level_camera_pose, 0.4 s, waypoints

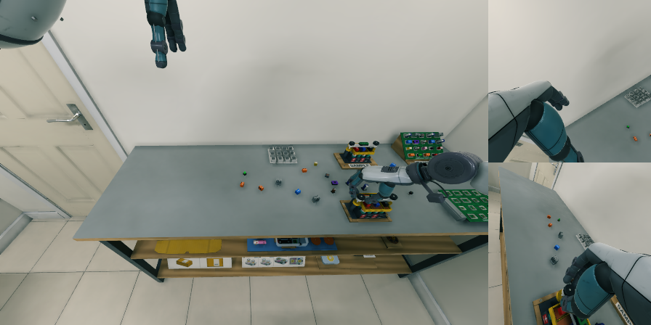R 436 538 376, 0 100 0, -69 0 72, 25, tips 21 35 153, 34 80 155, 9 80 154. L -168 95 466, 0 100 0, 2 0 -100, 119, tips 21 14 152, 30 -130 154, 6 -130 154. Base. Camera 648, 0 70 72, 100 0 0
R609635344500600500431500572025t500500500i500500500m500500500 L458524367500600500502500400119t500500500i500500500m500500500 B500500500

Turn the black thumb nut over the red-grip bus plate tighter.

R609635344500600500431500572002t502521495i498487497m499488496 L458524366
